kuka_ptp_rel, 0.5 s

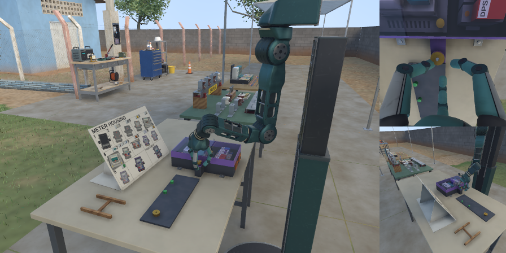R joints -38 -5 117 -42 -95 -125, 348 101 77, 1 -11 -99, -87 48 -7, 38, tips 0 -27 153, 24 14 152, -24 14 152. Torso joints 795. Base. Camera 7 1110 646, 34 -88 -34, -93 -36 0

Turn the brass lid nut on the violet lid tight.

PTP_REL {A1 0.91, A2 4.89, A3 -5.26, A4 0.20, A5 0.75, A6 -0.53}
GRIP(37.1)
SET_index({index_x 1.0, index_y 0.1, index_z 0.4})
